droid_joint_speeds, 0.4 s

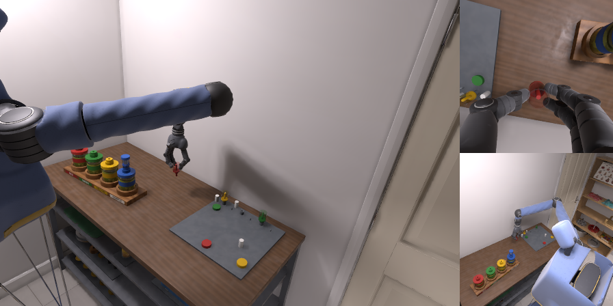R joints 105 43 -115 106 -72 7 63, 747 -262 206, 1 2 -100, 1 100 2, 26, tips 0 -24 175, 15 24 178, -15 24 177. Torso joints 801. Base. Camera -346 -1066 951, 82 38 -44, 46 -88 10

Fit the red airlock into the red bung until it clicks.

[0.02, -0.32, 0.06, 0.10, 0.03, 0.04, 0.42, 0.93, 0.000, 0.000, 0.000, 0.000, 0.000, 0.000, 0.000, 0.000, 0.000, -0.001, 0.000, 0.000, 0.000]
